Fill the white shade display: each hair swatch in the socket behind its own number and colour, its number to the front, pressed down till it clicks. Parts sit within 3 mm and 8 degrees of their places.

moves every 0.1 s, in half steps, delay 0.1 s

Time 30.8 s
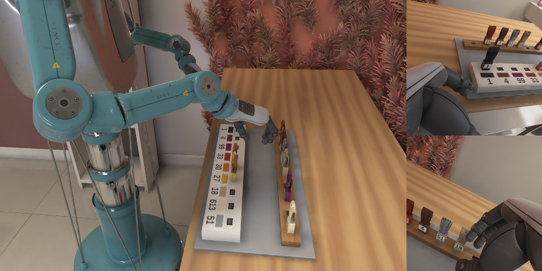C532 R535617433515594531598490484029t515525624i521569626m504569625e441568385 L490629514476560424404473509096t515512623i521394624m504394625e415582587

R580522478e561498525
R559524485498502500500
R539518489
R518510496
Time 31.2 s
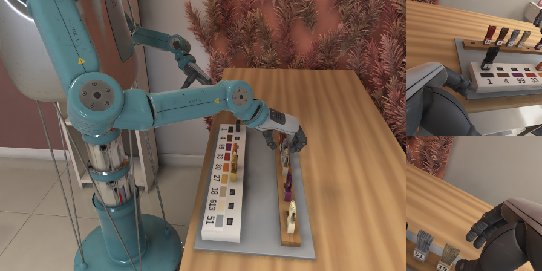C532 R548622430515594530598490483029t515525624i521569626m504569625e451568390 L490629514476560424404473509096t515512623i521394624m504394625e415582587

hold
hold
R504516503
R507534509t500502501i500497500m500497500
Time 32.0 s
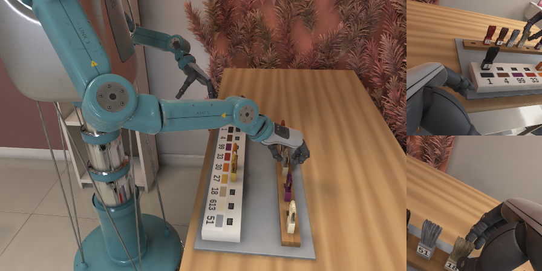C532 R551635433515594530598490483018t516531623i521563624m504566625e454572398 L490629514476560424404473509096t515512623i521394624m504394625e415582587

R501538510t499500501i500499501m500496501
R501526506m500497501
Rt500500501i500498501m500496500
R500504500t500503501i500496501m500495500
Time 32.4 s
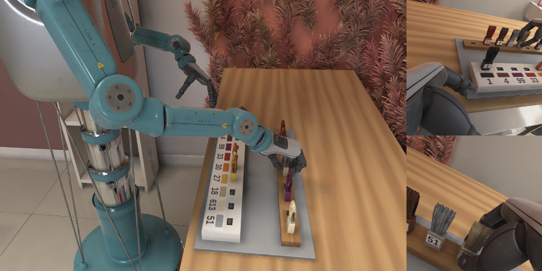C532 R551641435515594530598490483015t515532624i521562625m505562625e455574402 L490629514476560424404473509096t515512623i521394624m504394625e415582587

R500500500t500504500i500496500
R500496500t501506498i500496498m500498499
R498480500t501515495i499491496m500496498
R494462499t502522491i499487494m500494496
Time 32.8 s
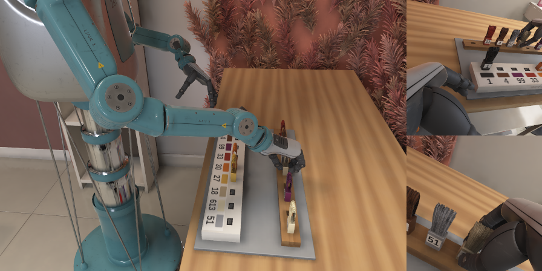C532 R551640435515594530598490483010t515534624i521559625m504559625e455574401 L490629514476560424404473509096t515512623i521394624m504394625e415582587

R480446498m500494497
R461442495t502521492i499486495m500493497
R440452483e449484444
R427466467500500502500
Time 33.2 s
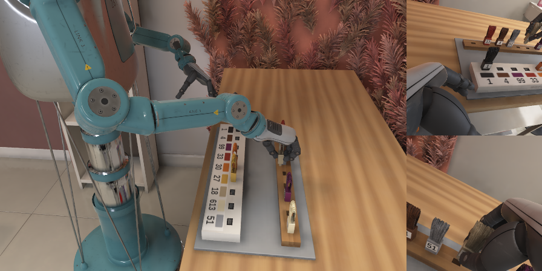C532 R543628433515594530598489482009t515535624i521559625m504559625e447572392 L490629514476560424404473509096t515512623i521394624m504394625e415582587

R427480445
R431492430
R431500430
R428508442502500502500
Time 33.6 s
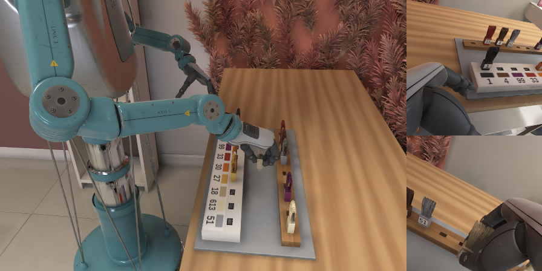C532 R528626420515594530598490482009t515535624i520559625m504559625e433564379 L490629514476560424404473509096t515512623i521394624m504394625e415582587

R431520462
R437530482500500502500
R459534495
R480532500
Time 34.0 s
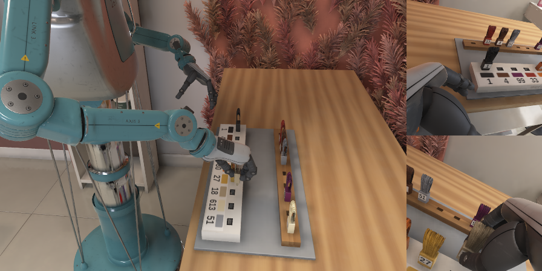C532 R515631415514594530598491482009t515535624i520559625m504559625e423561376 L490629514476560424404473509096t515512623i521394624m504394625e415582587

R494520501
hold
hold
hold
R500504500498498500500
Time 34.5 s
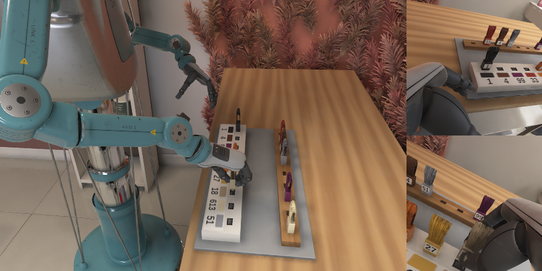C532 R514634415514594530598491482009t515535624i520559625m504559625e423563377 L490629514476560424404473509096t515512623i521394624m504394625e415582587

R498510500496496500500
R498514500
R500518502
R500520500
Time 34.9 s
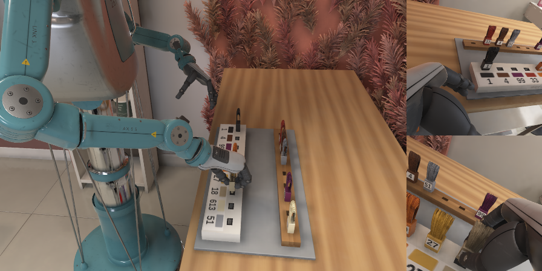C532 R514637415513595529598491484009t515535624i520559625m504559625e423564377 L490629514476560424404473509096t515512623i521394624m504394625e415582587

R500522500
R500524500
R498524500
R498524498
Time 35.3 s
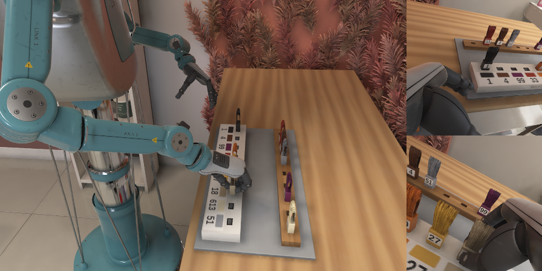C532 R514639415514595529598490484008t515535624i520558625m504559624e423565379 L490629514476560424404474509096t515512623i521394624m504394625e415582587

R498520498
R498508498
R498494498
R500494500500500502500
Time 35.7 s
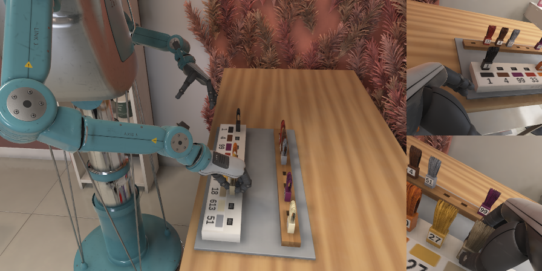C532 R514639415513595529598491484009t515535624i520559625m504559625e423565379 L490629514476560424404473509096t515512623i521394624m504394625e415582587

R500496500
hold
hold
R500498500t502516494i500489496m500495498
R500500500t501506499i500496499m500498500
